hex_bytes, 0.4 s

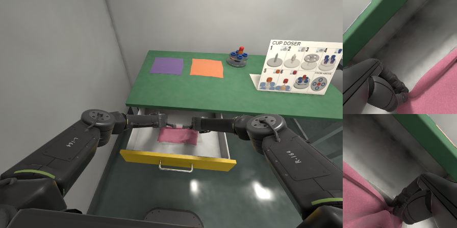R 139 700 470, 0 100 0, 9 0 100, 0, tips 10 34 103, 19 41 105, 3 46 105, -10 38 102, -23 40 92. L -42 700 487, -1 100 0, -9 0 -100, 0, tips 11 -33 103, 17 -42 105, 4 -44 104, -11 -38 102, -23 -39 92. Base. Head 5 50. Camera 1440, 0 77 64, 100 0 0

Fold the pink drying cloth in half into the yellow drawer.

8017E980D800800800CE37D763788D8349BC8737F990E8317E395A81A7CC9348267FD7FB7FE800800800E437E894886C81A69F86A7F17148347F371881A7DA724819800800800800800
